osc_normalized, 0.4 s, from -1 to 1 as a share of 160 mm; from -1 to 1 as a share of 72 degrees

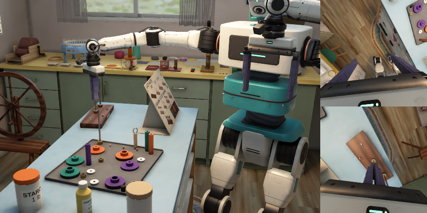R 238 -766 863, 0 0 -100, -21 -98 0, 6. L 410 161 1102, 0 0 -100, 0 -100 0, 128. Base. Camera 1489 536 1419, -77 -55 -32, -59 81 1

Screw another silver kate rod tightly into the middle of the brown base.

[0.001, -0.004, -0.002, 0.000, -0.001, -0.650, 1.00, 0.000, 0.000, 0.000, 0.000, 0.000, 0.000, -1.00, 0.000, 0.000, 0.000]
